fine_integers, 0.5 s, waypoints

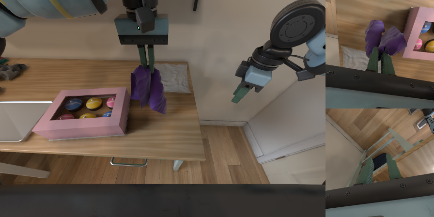R 475 -263 125, 1 1 -100, -87 50 -1, 30. L 499 42 220, -1 -1 -100, 3 100 -1, 8. Base. Head 0 52. Camera 203 0 401, 62 0 -79, 0 -100 0
47550,-26336,12514,-15610,27069,28,2995,49855,4216,21988,-541,-31348,134,791,0,0,0,2,9082

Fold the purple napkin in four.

47522,-26340,12532,-15610,27069,28,2995,49297,3169,20963,1929,-31302,121,533,0,-3,-1,-9,9081
